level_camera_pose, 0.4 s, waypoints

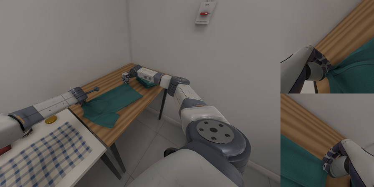R -137 482 724, -15 98 16, -67 -21 71, 0, tips 16 42 122, 21 57 125, 4 56 124, -12 52 122, -28 53 109. L -400 481 473, -14 98 16, 64 22 -74, 0, tips 13 -58 117, 21 -53 124, 2 -54 124, -12 -50 122, -28 -53 110. Base. Head -41 40. Camera 525, 0 65 76, 100 0 0
R466621431485598516433479571000t500500500i500500500m500500500r500500500l500500500 L400620368486598516564522426000t500500500i500500500m500500500r500500500l500500500 B500500500 E500500

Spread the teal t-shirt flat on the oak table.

R462624435486598515432479571000t500509497i500491497m500498499r500501500 L396624373486598516565521427000t507483488i499517492m502508496
